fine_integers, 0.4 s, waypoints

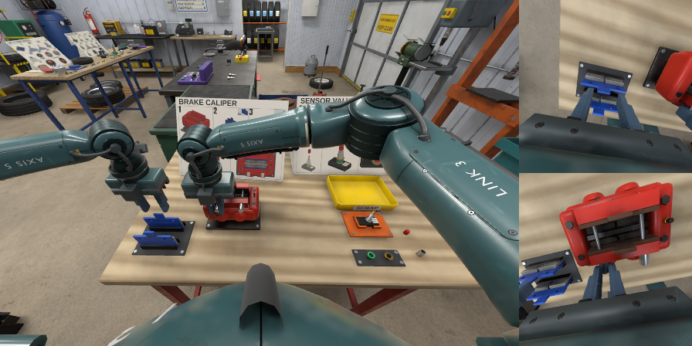R 401 117 1010, 1 -1 -100, -1 -100 1, 13. L 403 281 1018, -1 0 -100, -1 -100 0, 42. Base. Camera 114 0 1410, 73 0 -68, 1 -100 0
40081,11704,100987,31350,-95,80,1335,40314,28135,101778,31410,-128,-133,4230,0,0,0

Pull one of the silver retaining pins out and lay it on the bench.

29735,12031,100393,31350,-94,-97,40,40239,28137,101851,31408,-128,-113,4230,-21,-1,2
